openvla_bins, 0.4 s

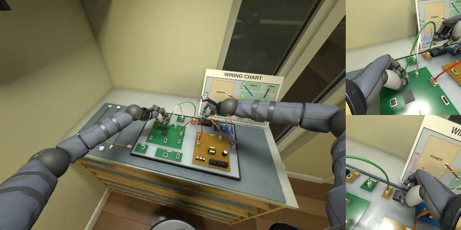R 171 5 739, -36 59 72, 23 -69 68, 12, tips 15 27 124, 15 66 126, 7 43 74, -10 40 66, -21 39 59. L -28 44 732, 53 67 51, -25 71 -66, 1, tips 17 -34 124, 16 -57 126, 7 -45 63, -10 -43 56, -22 -41 51. Base. Camera 626, 0 -70 -71

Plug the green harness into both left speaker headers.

128 128 128 128 128 128 32 128 128 128 128 128 128 128 128 128 128 128 128 128 128 128 130 128 128 135 96 157 0 128 128 128 128 128 128 128 128 128 128 128 128 128 128 128 128 128 128
